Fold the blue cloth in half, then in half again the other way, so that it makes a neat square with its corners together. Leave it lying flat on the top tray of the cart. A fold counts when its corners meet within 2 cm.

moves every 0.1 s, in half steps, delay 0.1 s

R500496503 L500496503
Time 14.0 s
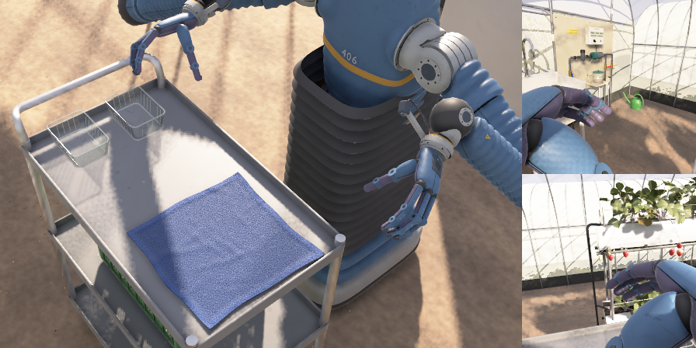C547 R456744549497560420404475485116t515473639i523611642m506611642r489611637e418785679 L566751458427563473485524596116t515527639i523389642m506389642r489389637e697801486

Re497486508
Re492460524
Re491444533
Re492440534
Re495440531
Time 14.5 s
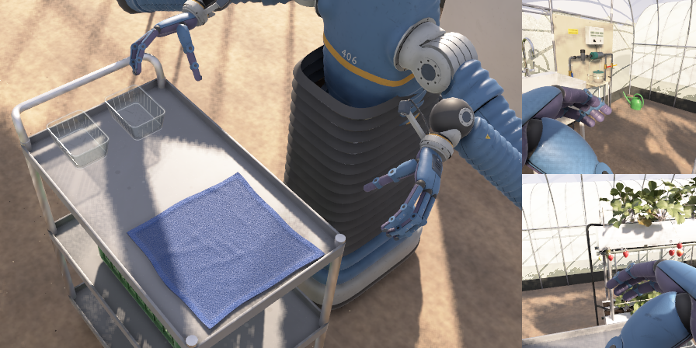C547 R456744549497560420404475485116t515473639i523611642m506611642r489611637e417777683 L566751458427563473485524596116t515527639i523389642m506389642r489389637e697801486

Re495438534
Re498440530
Re499442529
Re502444521
Re502442524
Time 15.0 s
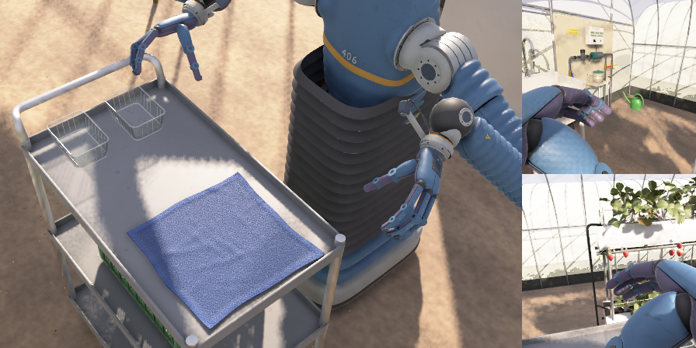C547 R456744549497560420404475485116t515473639i523611642m506611642r489612637e416761692 L566751458427563473485524596116t515527639i523389642m506389642r489389637e697801486

Re505444521
Re506444519
Re506442522
Re508446516
Re509448514
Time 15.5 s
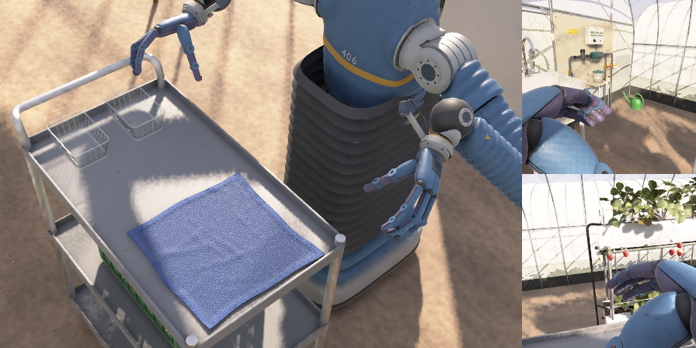C547 R455744549497560420404475485116t515473639i523611642m506611642r489612637e417745698 L566751458427563473485524596116t515527639i523389642m506389642r489389637e697802486

Re511448513
Re512444514
Re512446514
Re515446511
Re511458508
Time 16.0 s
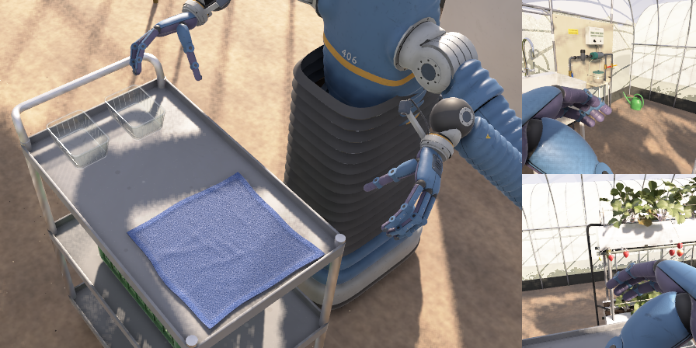C547 R456744549497559420404475485116t515473639i523611642m506611642r489612637e421730702 L566751458427563473485524596116t515527639i523389642m506389642r489389637e697801486

hold
hold
hold
hold
R507506500503498500500t500502501i500498500m500498500r500498500 L490500507498506496500t500498501i500502500m500502500r500502500
R516514495504496501500t500505502i500495500m500494500r500494500 L475504511496512492500t500495502i500506500m500506500r500506500
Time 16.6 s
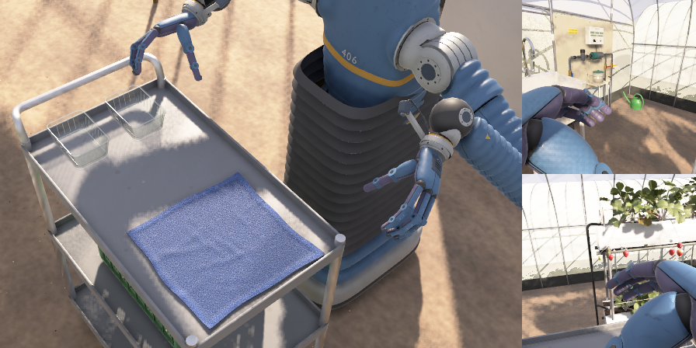C547 R455744549497560420404475485116t515473639i523611642m506611642r489612637e422724703 L566751458427563473485524596116t515527639i523389642m506389642r489389637e697801486

R523524489509494501500t500508502i500492500m500491500r500491500 L464510516495518486500t500492502i500509500m500509500r500509500
R527530487512492501500t500510502i500490500m500490500r500490500e497494470 L457516518495524484500t500491502i500510500m500510500r500510500
R531536485513490499500t500510501i500489500m500490500r500490500e499494464 L452522522494528481500t500490501i500510500m500510500r500510500
R535538483513490499500t500507502i500490500m500490500r500490500e497496460 L450526525495528479500t500493502i500510500m500510500r500510500
R536540482514490501500t500510500i500490500m500490500r500490500e497496453 L451532526497530480500t500490500i500510500m500510500r500510500
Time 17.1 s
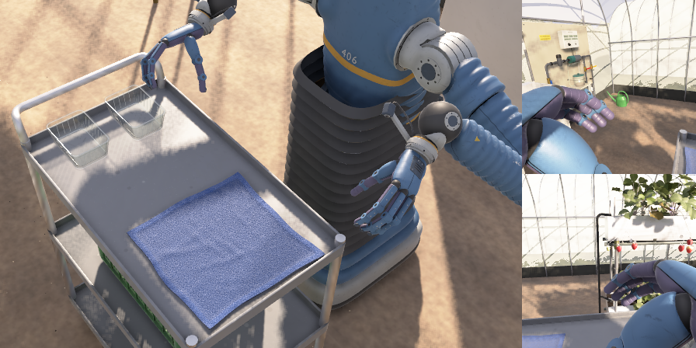C547 R462752545502566425406476477098t515485642i523598642m506598642r490599637e422723697 L556756462432571483506529596098t515515642i523402642m506402642r490401637e698791483

R536540482514490501500i500490500m500490500r500490500e497496453 L453534527499530482500i500510500m500511500r500510500
R540546480516488499500i500489500m500489500r500490500e497500450 L457540528499530482500i500510500m500511500r500510500
R540546479517488500500t500505500i500489500m500489500r500489500e498500444 L459540529500532480500t500495500i500511500m500511500r500511500
R542548476517488500500t500507498i500489500m500489500r500489500e499498440 L462546529501532481500t500492498i500511500m500510500r500511500
R545550476517486500500t500508500i500490500m500490500r500489500e502498437 L466550530503532482500t500491500i500511500m500510500r500511500e499350504
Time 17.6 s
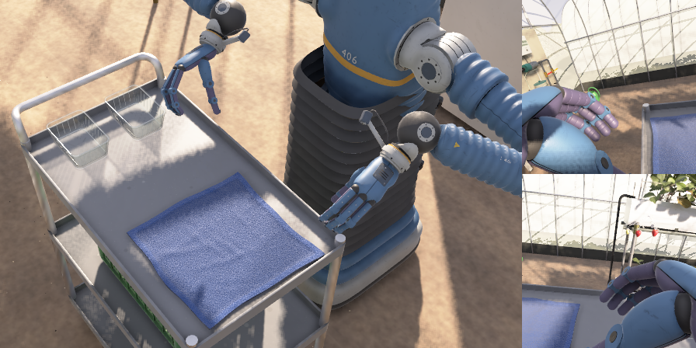C547 R472765540508576436409480464073t515493643i523580642m506581642r490582637e421722685 L544768470444583499537526589073t515507643i523419642m506420642r490418637e701766481

R549554474519486501500t500507501i500490500m500490500r500490500e504500431 L469556529505532484500t500493501i500510500m500510500r500510500e486362502
R551558471522484501500t500508501i500495500m500495500r500495500e505500422 L472558529506530482500t500493501i500505500m500505500r500505500e470378498
R555564469522484501500t500510501i500495500m500495500r500495500e508504414 L480560525506530482500t500491501i500505500m500505500r500505500e462406494
R556566467522484501500t500511501e510504411 L483560523506530485500t500490501e460424493
R557562470522484501500t500502500i500499500m500499500r500498500e514506413 L490556517507524488500i500501500m500501500r500502500
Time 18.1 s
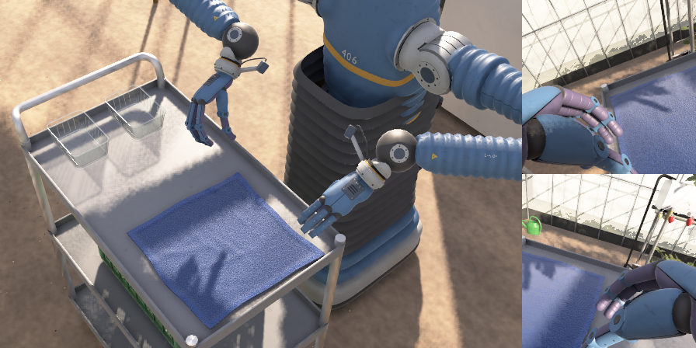C547 R486781532515587453415488449045t515507644i523568642m506568642r490568637e422722666 L537784477461591516564514575046t515493644i523432642m506432642r490432637e697732481

R550552472520486500500t500504500i500497499m500498499e512510422 L495546511506518492500i500503499m500502499
R540542480513492499500t500501500i500499500m500499500e513512435 L497534508505514494500t500499500i500501500m500501500
R529530487504496501500t500505500e510510453 L499520504504510495500t499497500i500500501
R517518497i500499500m500499500 L500512503t500497500i500501500
R506500499t499501500i500501500m500501500 Lt500492501i500503499m500502500
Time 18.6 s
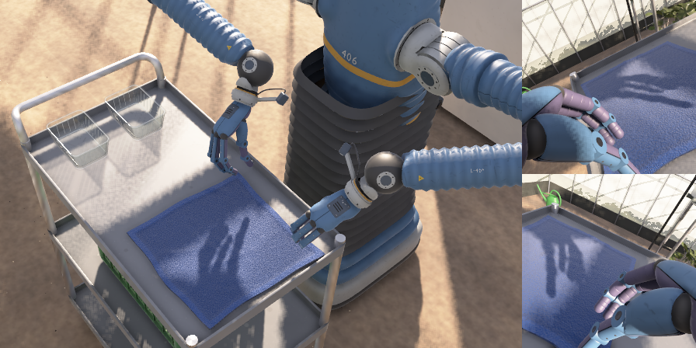C547 R498796526519593468420495440035t515515644i523565642m506565642r490566637e425723648 L536797480473593526577505564035t515486644i523435642m506435642r490434637e690723479

Rt499501500i500501500m500501500 Lt500499500i500499500m500499500
Lm500499500
L500496503
hold
R499494504 L501494506
R501492506
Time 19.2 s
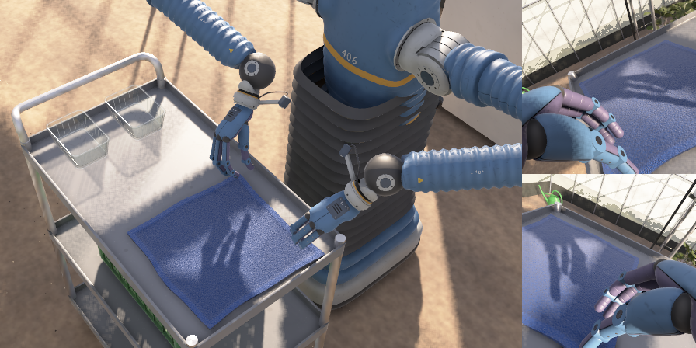C547 R499797526519593467420495440033t514518644i523565642m506566642r490566637e426724647 L536797480473593526577504564033t515483644i523435642m506435642r490434637e690723479

L501494506
hold
hold
R497516500 L498514499
R496536499 L497534498498502499500
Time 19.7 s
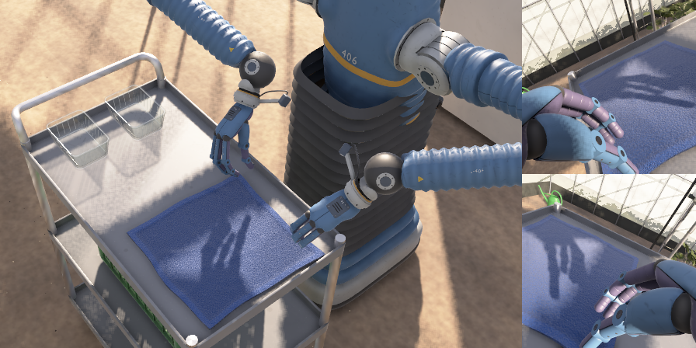C547 R499796526519593467420495440033t514518644i523565642m506566642r490566637e426723647 L536796480473593526577505564033t515483644i523435642m506435642r490434637e690723479

R496550499e493538485 L497548498
R497550500e497532483 L497548498
R500538500 L498538499499500502500
R500530503 L500528503
R500508503 L500508503
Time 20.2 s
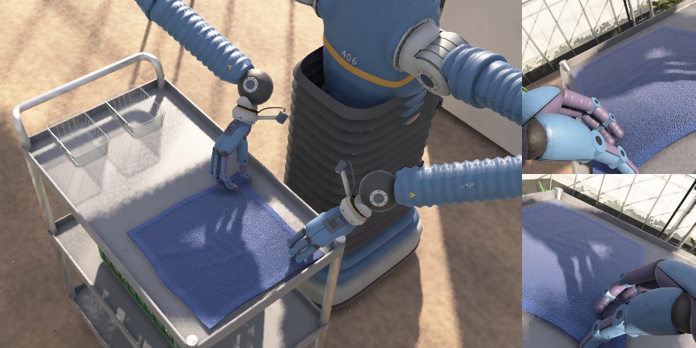C547 R498809525519593468420495440033t514518644i523565642m506566642r490566637e424731644 L535809479473593526578505563033t515483644i523435642m506435642r490434637e686725477

hold
R500502503
Rt500499500
Rt500502500i500498500m500498500r500499501 Lt500498500i500502500m500502500r500501501
R497502500t500505500i500495500m500495500r500496501 L497500500t500495500i500506500m500505500r500504501
R494502498 L496500499
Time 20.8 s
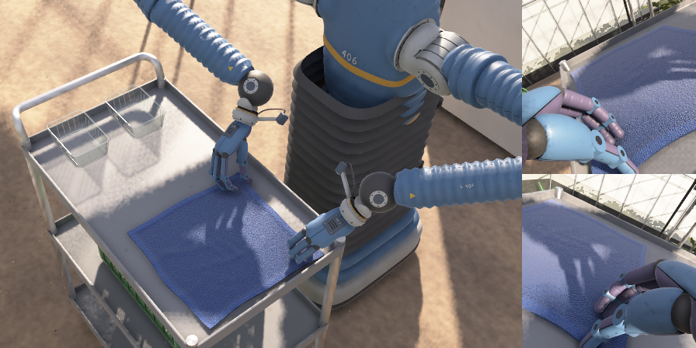C547 R498809525519593467420495440031t515518644i523564642m506565642r490565637e424732644 L535809479473593525578505563031t515482644i523436642m506436642r490435637e686726476

R494502498t500505500i500495500m500495500r499496500 L494500498t500495500i500506500m500505500r500505500
R494502498t500505500i500495500m500495500r499496500 L494500498t500495500i500506500m500505500r500505500
R494502498t500505500i500495500m500495500r500496501 L494500498t500495500i500506500m500505500
R494502498t499505500i500495500m500495500r500497501 L496500499t500495500i500506500m500505500r499504501
R494502498t499505499i500495500m500496500r500497501 L496500499t500495499i500506499m500505500r499503501
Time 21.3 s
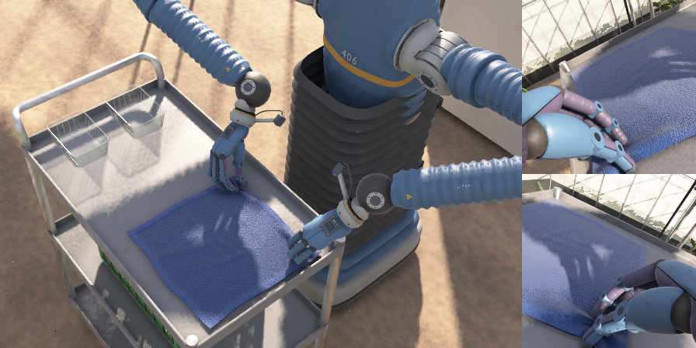C547 R496810524519593467420495440015t515526644i523556642m506556642r490557636e424733644 L533809478473593525578505563014t515474644i523446643m506444642r490443636e684724476

R494502498i500495500m500496500r500497501 L497500498i500506499m500504500r500503501
R494502498t500505500i500495500m500496501r500497501 L495500496t499495499i500505500m500505500r500504501
R496502499t500505500i500495500m500496501r499497501 L494500498t499495499i500505500m500504500r500503501
R497502500i500494499m500495500r499497501 Lt499495499i500506499m500505500r500503501
Ri500494500m500495500r500497501 Lt499500500i499507499m500505500r500503501
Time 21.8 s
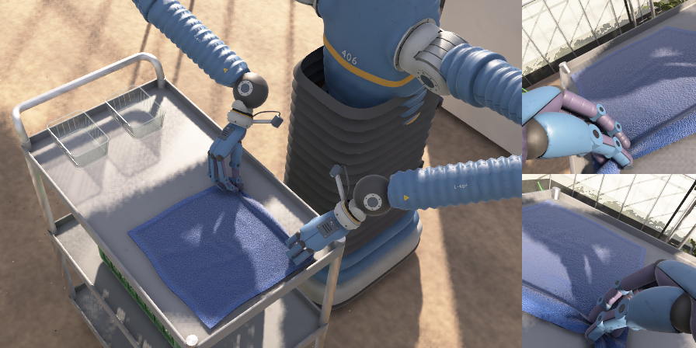C547 R495809523519593467420495440003t515531644i523549643m506550642r490550636e424733645 L532809477473593526578505563002t515469644i524452643m506451642r490451636e682722475

Rt499500500i500494500m500495500r500497501 Li499502499m500505500r500503501
Ri499495500m500497500r500497501 Lt500495500i498504498m500501499r500506501
Rt500505500i499497498m500498499r500495501 Lt500489499i498505497m500501498
Rt500511499i498497497m500498498 Lt501485499i498507497
R499498502501500498500t501514499i498495497m500497498e501498498 L502496501
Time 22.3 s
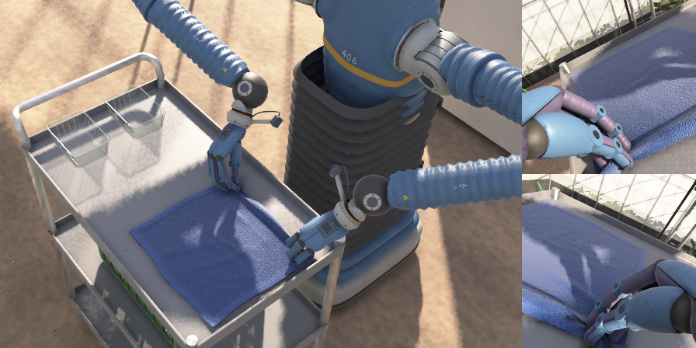C547 R495809523519593467420495440001t515529644i523543643m506547643r490543637e424733645 L532809477473593525578505563002t515470644i523454643m506452642r490458637e682722475

R494480498504500495500e503486502 L497480498502500497500
R489458492503500492500t501512499e504476508 L490458493505500494500
R479438485503500492500t501512499i499496498m500495498r500499499 L479438487505500494500e464430508
R470432480506500492500 L471430482508500493500e455428507
R458426469506500492500 L461426469507500490500e444434502
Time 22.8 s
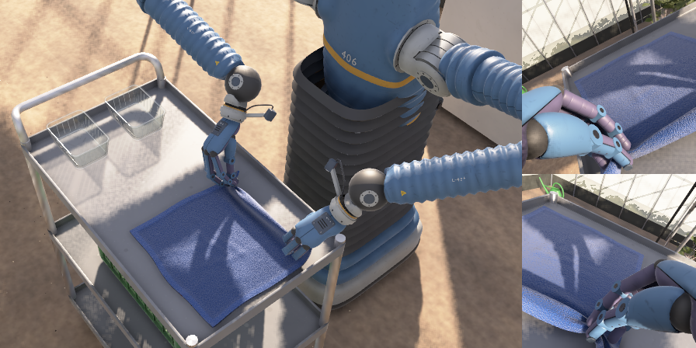C547 R492800520523593470420501439000t515533644i523542642m507549643r490542637e425728647 L529800474477593529578500563002t515469644i524454643m506451642r490458638e678714477

R451440462507500490500 L454440461508498489500
R441448452507500490500m499494497 L444448454507500490500
R436460448507500490500 L438458450507500490500
R433476446507500490500 L435474447507500490500
R430492446507500490500e505520466 L433492446506500492500
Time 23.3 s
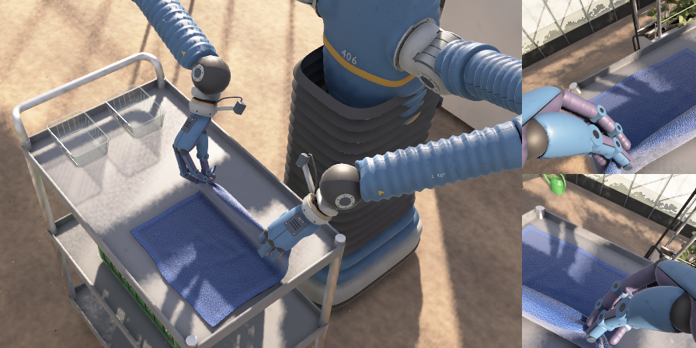C547 R477787508532592477421512440000t515533644i523542642m506549643r490541637e426723647 L515787462486592536577488563002t515469644i524454643m506451642r490458638e661701476

R430512446507500490500e504526464 L433512446506500492500
R435526447507500490500e503540458 L436526448507498490500
R439538451506500492500e504546454 L441536452507498490500
R443544456506502492500e505546456 L447542457506500492500e443516486
R452540465504502495500e507540460 L456540463504500495500e424534479
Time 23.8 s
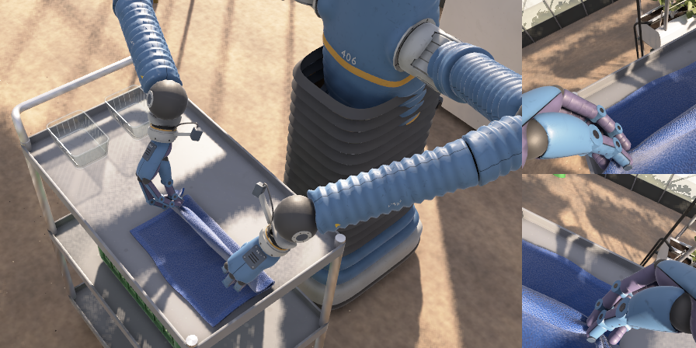C547 R460794493540590484423524441000t515533644i523542642m506549643r490541637e427730638 L498793448494590542575476561002t515469644i524454643m506451642r490458638e637703470

R461536472502500497500e506540465 L462536470502500497500
R469526478e506532472 L469528478
R479516485 L479514485
R489504495 L492504494
hold
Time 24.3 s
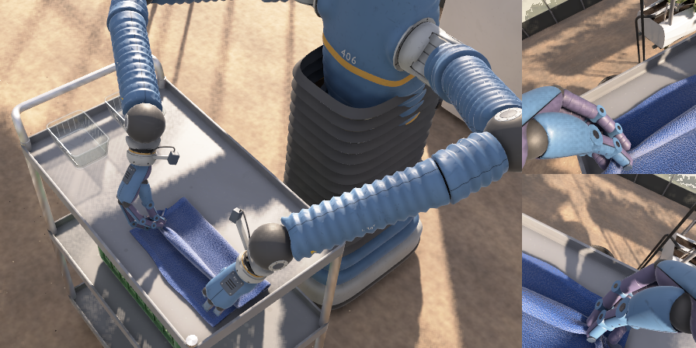C547 R451802486543589486424527441000t515533644i523542642m506549643r490541637e428737632 L490801441496590544575474561002t515469644i524454643m506451642r490458638e624708466

hold
hold
R497504500 L496504499
R496510499 L492508497
R496508499
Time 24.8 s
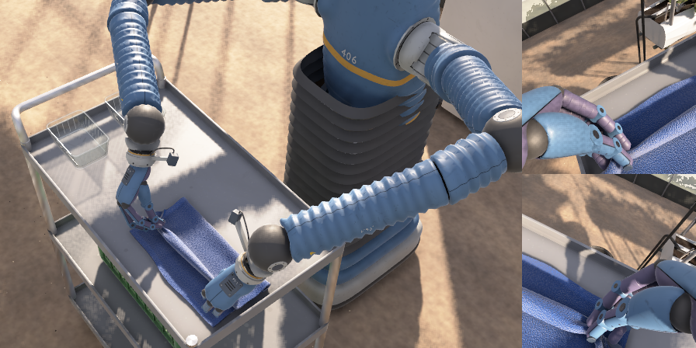C547 R451803486542590486424527441000t515533644i523542642m506549643r490541637e428738631 L489803441496590544575474561002t515469644i524454643m506451642r490458638e623709466

L499498502
hold
hold
hold
hold
R499496502t501509500i499497499m500496498r500503501 L499496502t501490500i498505498m500502499r499498500
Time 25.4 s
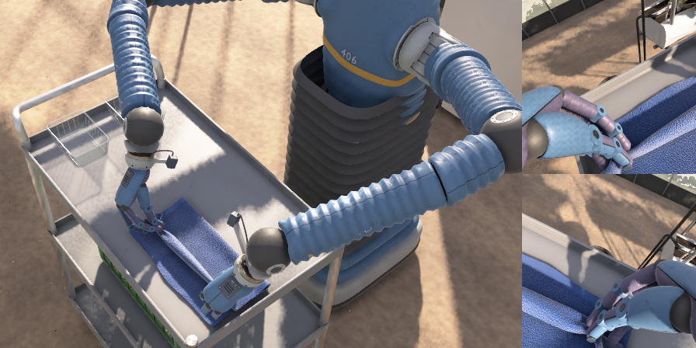C547 R450804486542590486424527441000t515533644i523542642m506549643r490541637e428739631 L489803441495590544575474561002t515469644i524454643m506451642r490458638e622709466

R497496500t500499501i500508500m500505499r499511501 L498496499t500500501i500495499m500494500r499490500
R496496499t500487501i501520501m500514499r500520501 L497494498t500511501i500484500m500486500r500480501
R494496498t500483500m500515499r500521500 L494494498t500515500i500481499m500484500r500478500
R491494496i500515500m500512500 L491494496m500489500r501487499
R488494493 L488496493r500494499
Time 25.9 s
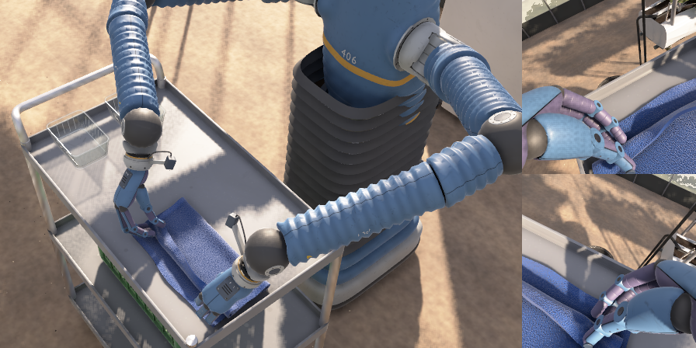C547 R450804485542590486424527441016t515526645i524556642m506558642r489557638e428739630 L488803440496590544575474561018t515475645i523443642m506441642r489443638e621710466

R484494491r500502500 L484494491
R482492487 L481490489
R478488486 L478486486
R476482485e510502475 L476482485
R475472484e512496477 L477472483
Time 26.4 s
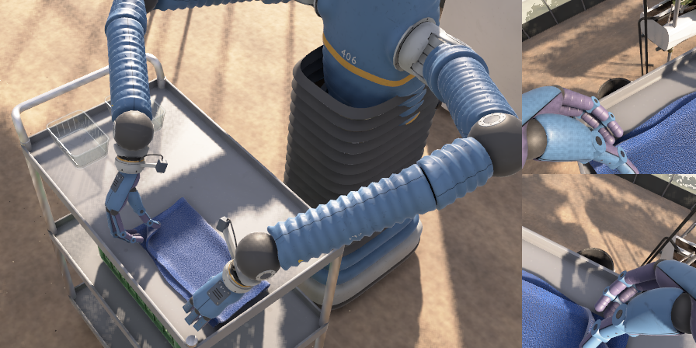C547 R445803481542589486424527441034t515518644i523566642m506567642r490567637e429740627 L483802436496590544575474561035t514483644i523433642m506433642r489433637e616711466

R479462485 L479462487
R486458492 L482450494496506502500
R490462500 L486454505492514504500
R489464505 L484460518486522505500
R487462508 L480466530484528505500
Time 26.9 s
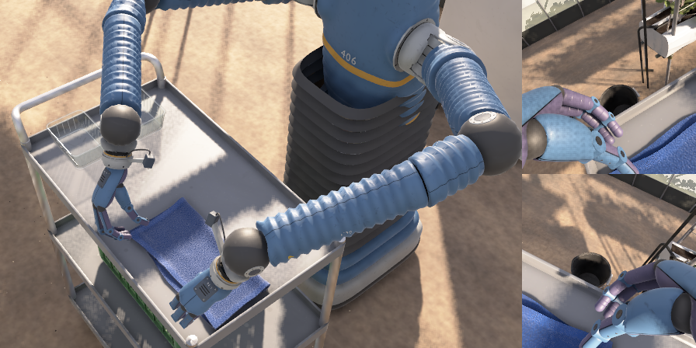C547 R440794478542589486424527441034t515518644i523566642m506567642r490567637e431737625 L478793433497591542578476558035t514483644i523433642m506433642r489433637e612711466

R483466513 L479480542482530507500
R480468517 L480490547484532508500
R480472520e499490509 L479496549484532508500
R481474523e497492510 L482500549482530507500
R480478525 L483502550482530507500
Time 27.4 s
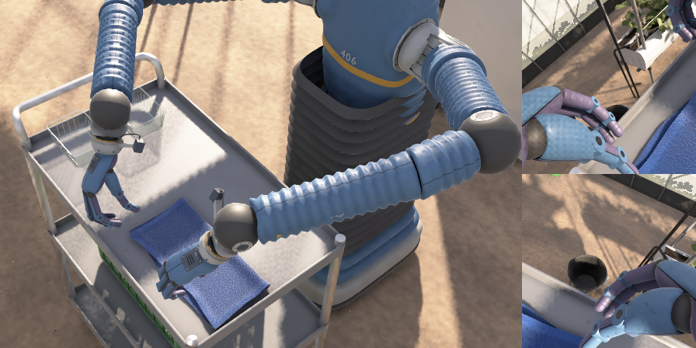C547 R436787480542589486423527441034t515518644i523566642m506567642r490567637e430734628 L473789441500596529591488539035t514483644i523433642m506433642r489433637e612711466

R477476528 L481498550484532508500
R479484529 L482506551484532508500
R478482526 L482504549484530508500
R476478527 L482500549484530508500
R477480528 L483500550482530507500
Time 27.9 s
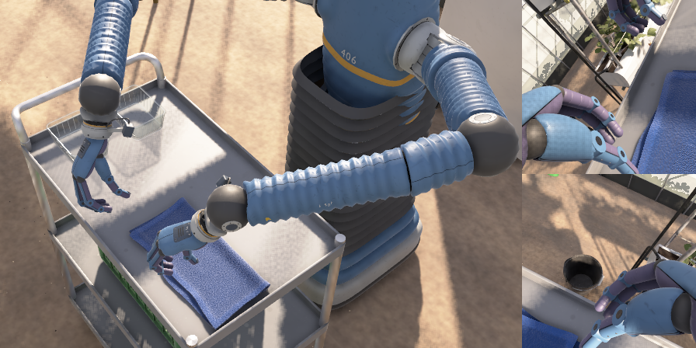C547 R429782487542589486424527441034t515518644i523566642m506567642r490567637e428733634 L468791454499599512600500509035t514483644i523433642m506433642r489433637e611712466

R477480528e493500512 L485502551482530507500
R477480528e496496512 L483502550484532508500
R478480526 L483504550484532508500
R478482526 L483502550482530507500
R477480528 L483502550482530507500
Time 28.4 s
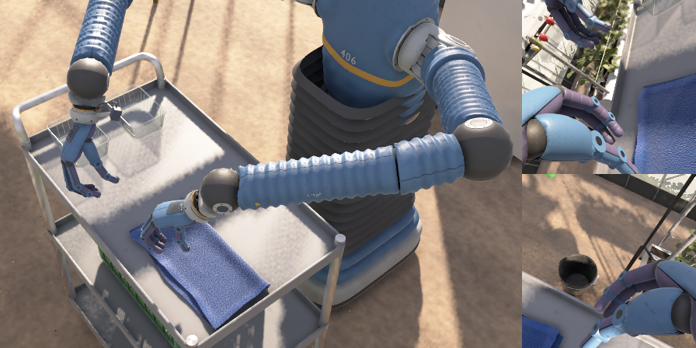C547 R423778493542590486423527441034t515518644i523566642m506567642r490567637e426731640 L463793465494600498598506483035t514483644i523433642m506433642r489433637e609715465

R477480528 L485502551485532507500
R480480527 L485504551485532507500
R478482526 L485504548482530507500
R477480528e496500512 L485502548482530507500
R477480528e497496510 L486502549484532508500
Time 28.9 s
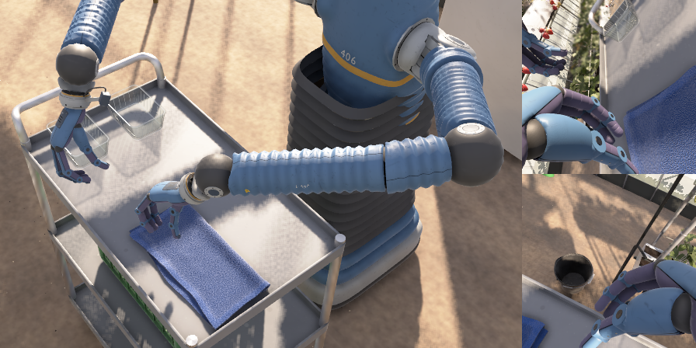C547 R417773500542590486424527441034t515518644i523566642m506567642r490567637e424731646 L458795478484597484587506452035t514483644i523433642m506433642r489433637e605717465

R477478528 L486504549484532508500
R478482526 L487506548484530508500
R480482525 L485502544485528507500
R483484523 L489502539486524505500
R487486518 L491502533489520505500
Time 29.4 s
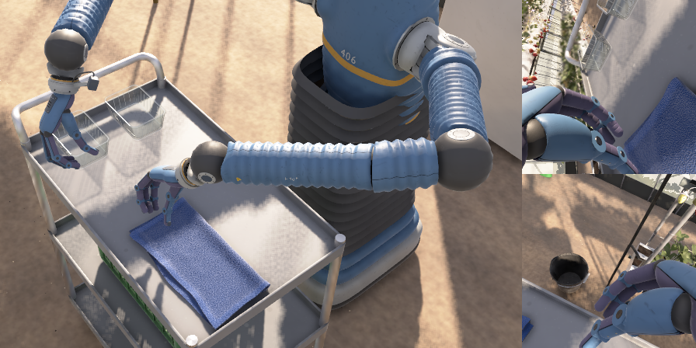C547 R411769507542589486423527441034t515518644i523566642m506567642r490567637e423729652 L453796489472593476570503429035t514483644i523433642m506433642r489433637e601721464

R491488513 L495500524492514504500
R496492509 L498500513496508502500
R499496504
hold
hold
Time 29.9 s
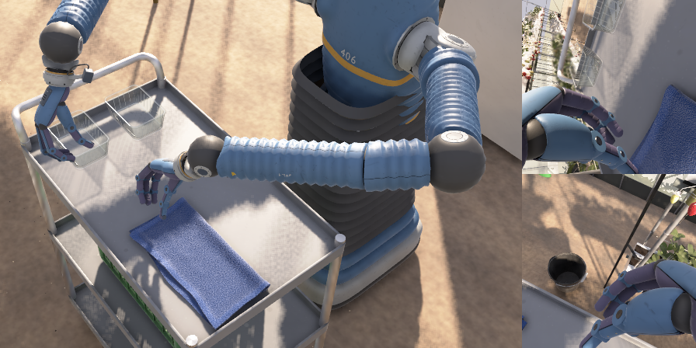C547 R408767510542589486424527441034t515518644i523566642m506567642r490567637e422729654 L451797494467591474561500421035t514483644i523433642m506433642r489433637e599722464

hold
hold
R503496502
hold
L502496501
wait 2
L502514501
L500532500500498500500
L500546500
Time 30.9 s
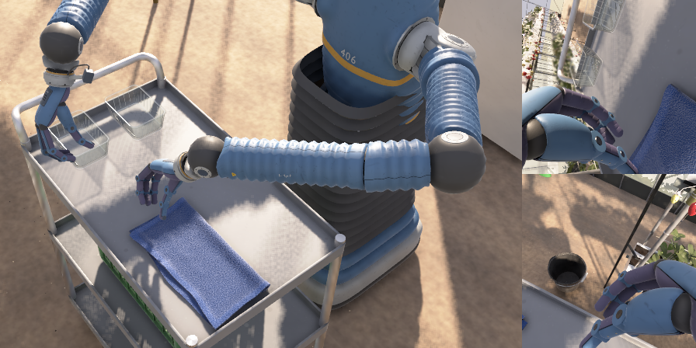C547 R408767509542589486424527441034t515518644i523566642m506567642r490567637e422729654 L451798494467591474562500421035t514483644i523433642m506433642r489433637e599723464

R502496501 L503546500500498500500
L502538501
L502524501
L502510501
hold
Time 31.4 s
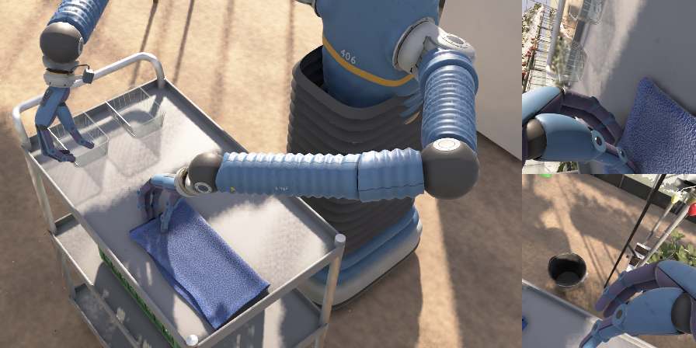C547 R409767509542589486424527441034t515518644i523566642m506567642r490567637e422729654 L451809494467591474563500422035t514484644i523433642m506433642r489433637e597727464

Lt501500500i500500501
hold
Lt501498500i500501500m500502500r500502500
Lt501495500i500504500m500505500r500505500
L503500500t501495500i500505500m500505500
Lt501495500i500505500m500505500r500505500
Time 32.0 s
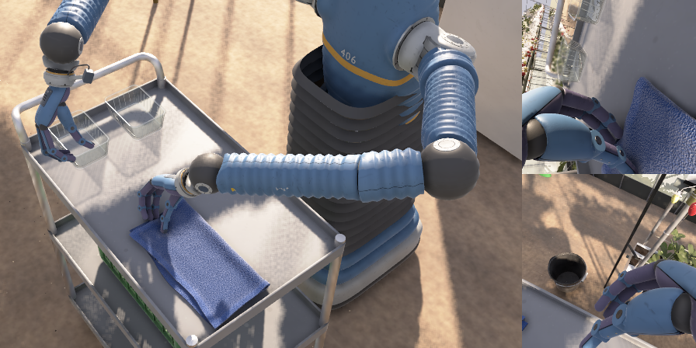C547 R409767509542589486424527441034t515518644i523566642m506567642r490567637e422729654 L451809493467591474563500422029t514481644i523436642m506437642r489436637e597727464

L506500499t501495500i500505500m500505500r500505500
Lt501495500i500505500m500505500r500505500
L503500500t501495500i500505500m500505500r500505500
L503500500t501495500i500505500m500505500r500505500
L504500498t501495500i500505500m500505500r500505500
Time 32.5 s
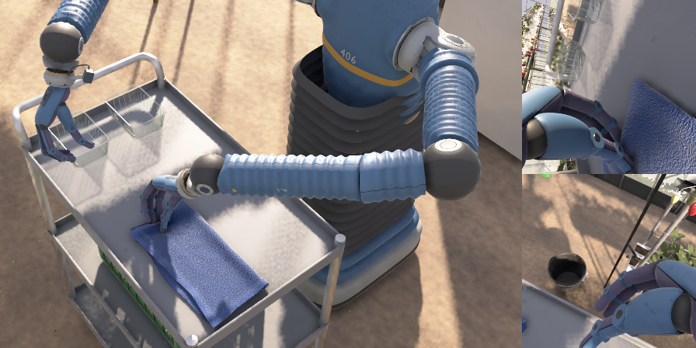C547 R409767509542589486424527441034t515518644i523566642m506567642r490567637e422729654 L452809493467591474563500422017t514476644i523444642m506444642r489443637e597727463

Lt501495500i500505500m500505500r500505500
L503500500t501495500i500505500m500506500r500505500
L503500500t501495500i500505500m500506500r500505500
L504500498i500506500m500506500r500505500
Lt501500500i500501499m500507499r500505500
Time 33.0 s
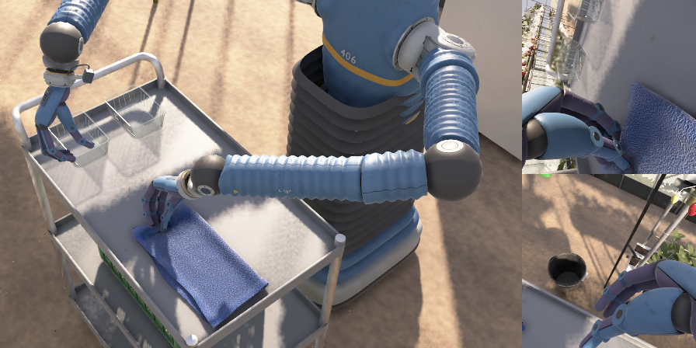C547 R409767509542589486424527441034t515518644i523566642m506567642r490567637e422729654 L452809492467591474563500422007t514473644i524450643m506452643r489452637e598727463

Lt501497500i499503498m500502498r500505500
Lt501492500i499505498m499503498
Lt502487500i498507498m499503498
Lt502487500i498508498m500504498
Li498507497
L502496501
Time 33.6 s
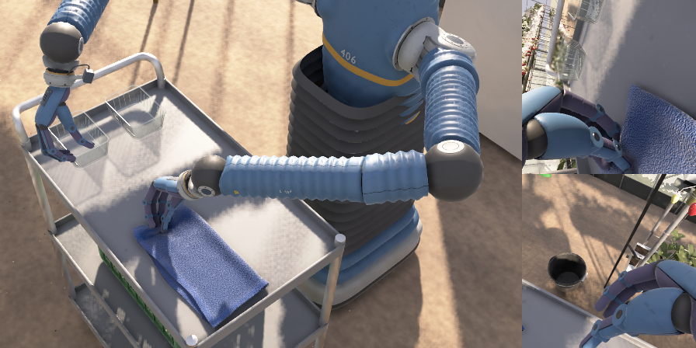C547 R409767509542589486424527441034t515518644i523566642m506567642r490567637e422729654 L453809492467591474563500422005t513473644i523452643m506454643r489458638e598727463

L506480499502500501500
L509458494502500504500e512488501
L516440485505500506500e527480500
L522430477508500506500
L531426468508500506500e546494494
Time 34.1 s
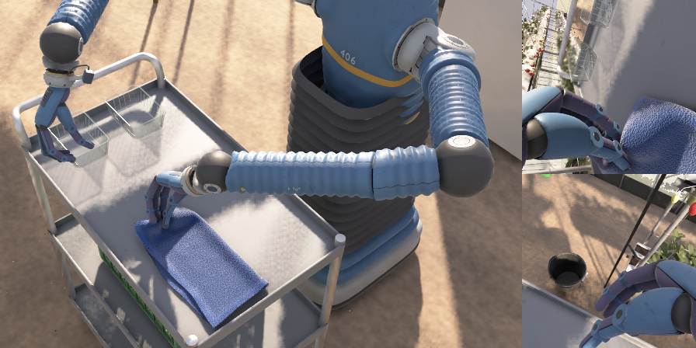C547 R408767509542589486424527441034t515518644i523566642m506567642r490567637e422729654 L455800489464590476563504422005t514473644i523452642m507453643r489458638e603724463

L538432458508500506500e551494495
L544438450508500506500e558506492
L550452442508500506500e558510492
L556468437507500508500e561524490
L557480435507500508500
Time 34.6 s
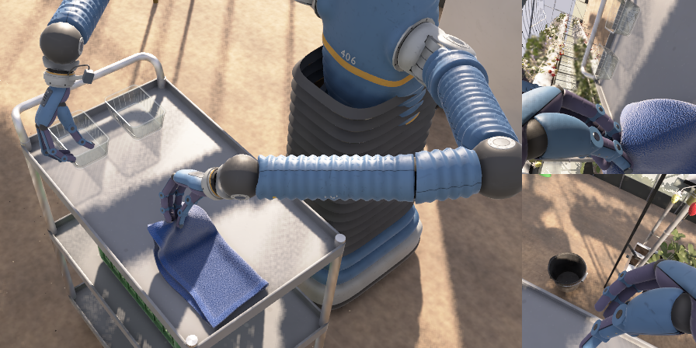C547 R409767509542589486424527441034t515518644i523566642m506567642r490567637e422729654 L466785476459590483562514423005t514472644i523452642m507453643r489458638e619723462

L558504434508500506500
L556516434508500506500e552536493
L552532439508500506500e545532496
L546536447506500505500e535548493
L540540455505500504500e526542494
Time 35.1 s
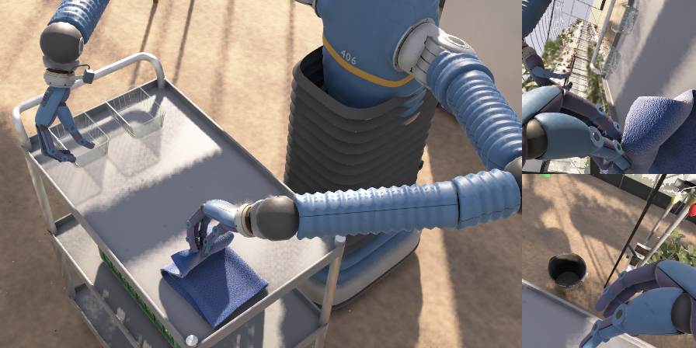C547 R409767509542590486424527441034t515518644i523566642m506567642r490567637e422729654 L480789459453588490561524424005t514472644i523452642m507453643r489458638e636732460

L534534463503500502500e518520499
L527524470e510508500
L520518480
L509508491
L503500500
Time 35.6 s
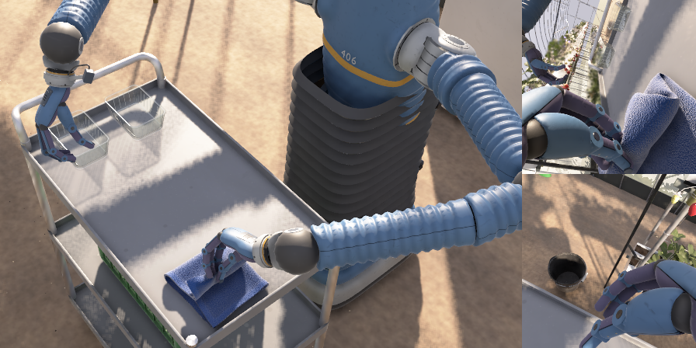C547 R409767509542590486424527441034t515518644i523566642m506567642r490567637e422729654 L488797450452587492560526425005t514472644i523452642m507453643r489458638e643738459

hold
hold
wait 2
L499496504
hold
hold
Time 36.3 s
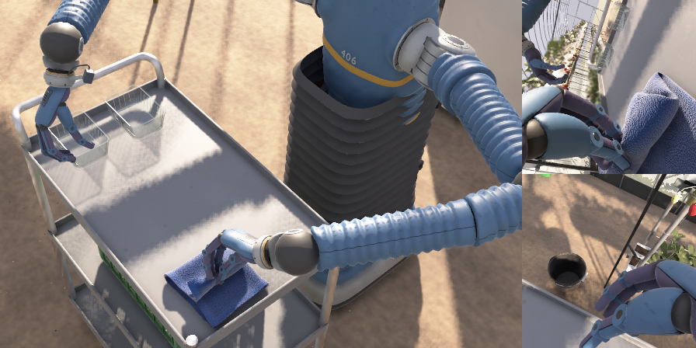C547 R409767509542590486424527441034t515518644i523566642m506567642r490567637e422729654 L488798450452587492560526425005t514472644i523452642m507453643r489458638e643738459

hold
L508498496
L513502489
L513508489
L509510491
L505506496
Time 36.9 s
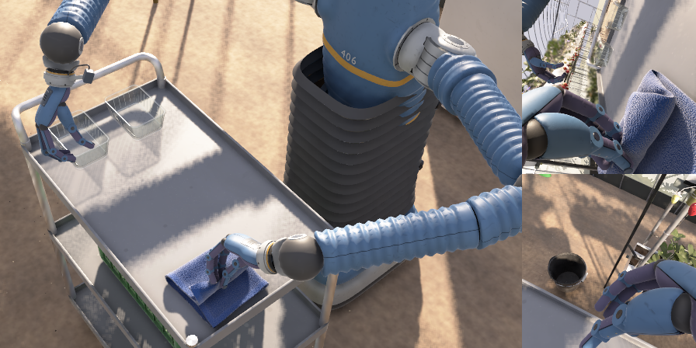C547 R409767509542590486424527441034t515518644i523566642m506567642r490567637e422729654 L490800448452587492560526425005t514472644i523452642m507453643r489458638e645739459

hold
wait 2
L502496501t502490500i499504498m499503498r500498500
L503496500t501499500i500495499m500494499r500489501
L504496498t501508500i500486500m500485499r500480501
L505496496t501512500i500484500m500485499r500478500
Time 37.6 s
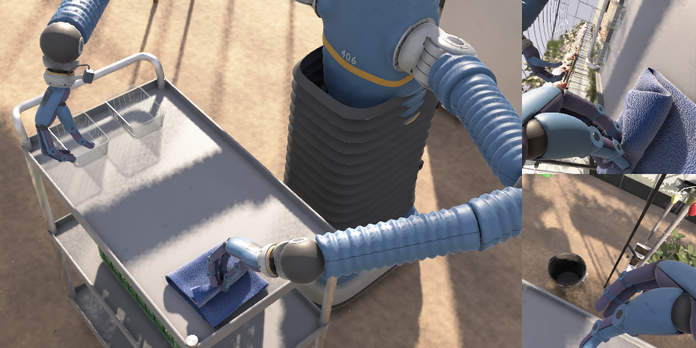C547 R409767509542589486424527441034t515518644i523566642m506567642r490567637e422729654 L490800447452587491560526425006t514472644i523450642m506451643r489454638e645740459

L509494494t501511500i500487500m500487500r500487499
L511494491i500495500r500494499
L514492488t500502500
L516490485
L519486481
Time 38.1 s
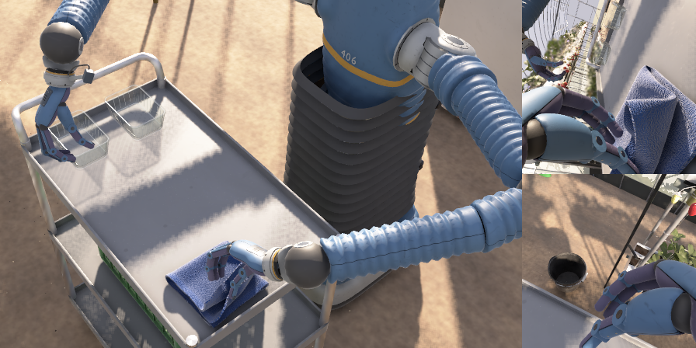C547 R409767509542590486424527441034t515518644i523566642m506567642r490567637e422729654 L492800445452587492560526425035t515484644i523433642m506434642r489433637e647740459

L521482478
L520472480
L519460481
L515442486
L516426495
